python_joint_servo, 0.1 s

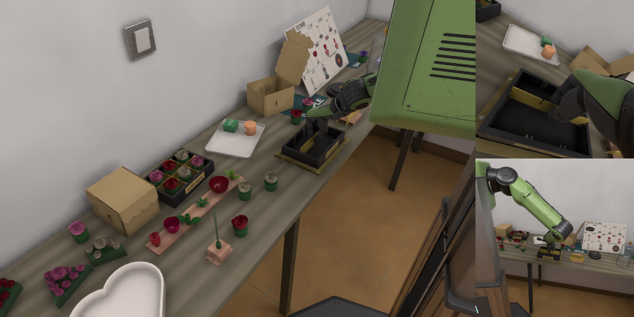R joints -42 48 106 -33 67, 280 -412 44, 3 2 -100, 92 -40 2, 0, tips 15 39 124, 24 50 126, 7 53 125, -10 43 56. Torso joints 844. Base. Camera 126 528 723, 32 -70 -63, -92 -39 -4
arm.servo_j([-0.731, 0.845, 1.845, -0.579, 1.171])
arm.gripper.move(0.000)
arm.move_thumb(0.015, 0.039, 0.124)
arm.move_index(0.024, 0.050, 0.126)
arm.move_middle(0.007, 0.053, 0.125)
arm.move_ring(-0.010, 0.043, 0.056)
torso.move(0.844)
base.move(0.000, 0.000, 0.000)

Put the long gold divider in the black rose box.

arm.servo_j([-0.708, 0.806, 1.814, -0.562, 1.128])
arm.move_thumb(0.019, 0.051, 0.120)
arm.move_index(0.022, 0.044, 0.123)
arm.move_middle(0.006, 0.049, 0.124)
arm.move_ring(-0.010, 0.042, 0.056)
